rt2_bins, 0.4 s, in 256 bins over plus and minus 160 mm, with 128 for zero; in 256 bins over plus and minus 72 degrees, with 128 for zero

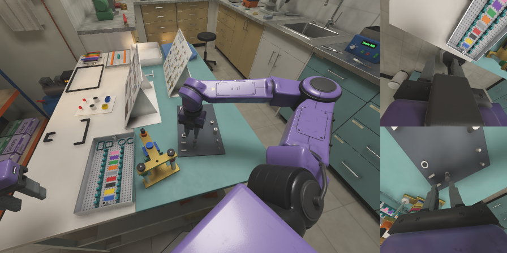R 405 -309 107, 1 0 -100, -83 -56 -1, 28. L 453 186 202, 0 0 -100, -16 -99 0, 42. Base. Head -40 49. Camera 109 -52 600, 51 -42 -75, -64 -77 0

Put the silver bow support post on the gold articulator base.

0 126 126 127 128 128 128 180 128 128 128 128 128 128 142 128 128 128 128 128
